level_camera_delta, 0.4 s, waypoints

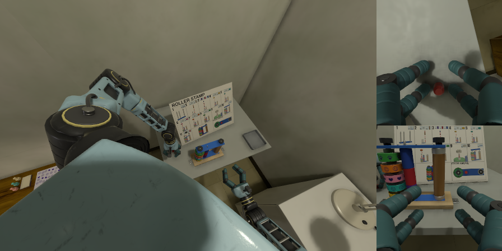R 225 699 156, -35 5 94, 94 0 35, 46, tips 19 -31 131, 19 31 131, -19 31 131, -19 -31 131. L -99 767 273, 0 98 -17, -100 0 0, 23, tips 19 20 131, 19 -20 131, -19 -21 131, -19 21 131. Base. Head 39 58. Camera 786, 0 85 53, 100 0 0

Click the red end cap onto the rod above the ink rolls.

R500499500500500500501i500500500m500500500r500500500 L500499500500500500487t500494500i500506500m500506500r500493500 B500500500 E499500
